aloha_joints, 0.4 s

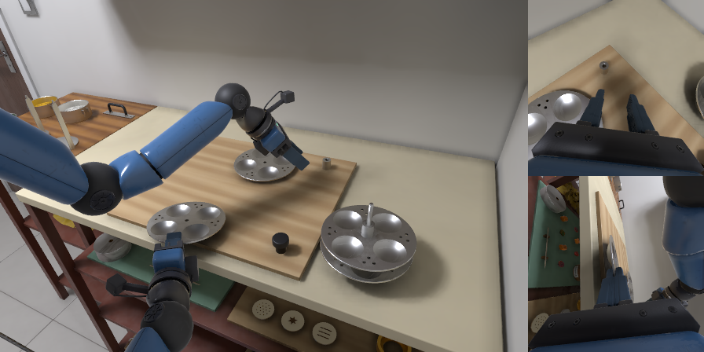R joints -39 -17 106 70 -25 21, 371 132 45, 46 87 -16, 13 11 98, 3. L joints -1 28 82 17 -73 156, 721 142 81, 58 -28 -76, -43 -90 1, 42. Torso joints 699. Base. Camera 217 -405 550, 48 67 -57, 78 -62 -7
[-0.020, 0.482, 1.437, 0.289, -1.278, 2.723, 0.44, -0.681, -0.305, 1.852, 1.230, -0.429, 0.370, 0.03, 0.699, 0.000, 0.000, 0.000]

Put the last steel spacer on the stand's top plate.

[-0.033, 0.629, 1.156, 0.259, -1.043, 2.776, 0.44, -0.681, -0.306, 1.853, 1.233, -0.428, 0.367, 0.00, 0.699, 0.000, 0.000, 0.000]
